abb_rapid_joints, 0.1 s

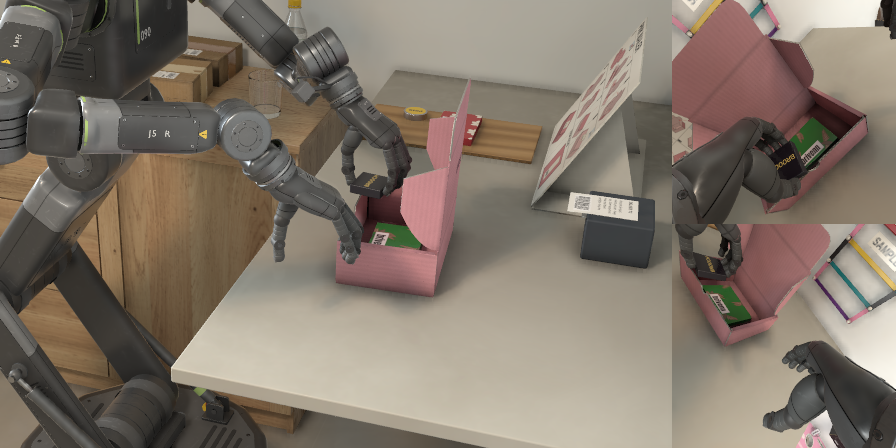R joints 69 75 -80 111 75 -46 11, 447 -310 971, 0 0 -100, 88 48 0, 80, tips 15 -1 124, 21 94 126, 4 94 126, -12 95 122, -28 95 107. L joints 46 9 -57 104 15 -97 52, 458 -29 956, -1 1 -100, -99 15 1, 50, tips 15 -14 124, 21 -79 125, 4 -79 125, -13 -79 121, -27 -76 109. Torso joints 363. Base. Camera 821 -1547 1680, -24 86 -46, 96 28 4
T_ROB_R: MoveAbsJ [69.2,74.9,-79.9,111.5,74.5,-45.9,11.0], vmax, fine, tool0;
T_ROB_R: g_MoveTo 79.5;
T_ROB_R: Set_thumb [14.8,-0.6,124.3];
T_ROB_R: Set_index [20.9,94.1,125.8];
T_ROB_R: Set_middle [4.5,93.8,125.6];
T_ROB_R: Set_ring [-12.1,94.6,121.9];
T_ROB_R: Set_little [-27.8,95.5,106.8];
T_ROB_L: MoveAbsJ [46.1,8.8,-56.8,103.9,15.5,-97.3,52.2], vmax, fine, tool0;
T_ROB_L: g_MoveTo 50.1;
T_ROB_L: Set_thumb [15.2,-13.9,124.3];
T_ROB_L: Set_index [20.6,-78.9,125.2];
T_ROB_L: Set_middle [4.0,-79.0,125.3];
T_ROB_L: Set_ring [-13.0,-78.9,121.3];
T_ROB_L: Set_little [-27.4,-75.6,109.3];
Set_torso [362.7];
Set_base [0.0,0.0,0.0];

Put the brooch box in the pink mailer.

T_ROB_R: MoveAbsJ [69.3,74.9,-79.8,111.5,74.6,-46.0,11.1], vmax, fine, tool0;
T_ROB_R: g_MoveTo 79.1;
T_ROB_R: Set_thumb [14.9,-0.5,124.4];
T_ROB_R: Set_index [20.9,94.0,125.8];
T_ROB_R: Set_middle [4.5,93.6,125.4];
T_ROB_R: Set_ring [-12.1,94.4,121.8];
T_ROB_R: Set_little [-27.9,95.4,106.9];
T_ROB_L: MoveAbsJ [48.9,2.4,-58.5,92.7,14.2,-92.6,52.5], vmax, fine, tool0;
T_ROB_L: g_MoveTo 35.4;
T_ROB_L: Set_thumb [14.8,-26.1,123.0];
T_ROB_L: Set_index [20.6,-72.7,124.5];
T_ROB_L: Set_middle [3.9,-75.5,124.4];
T_ROB_L: Set_ring [-12.8,-77.1,121.0];
T_ROB_L: Set_little [-27.5,-75.8,109.3];
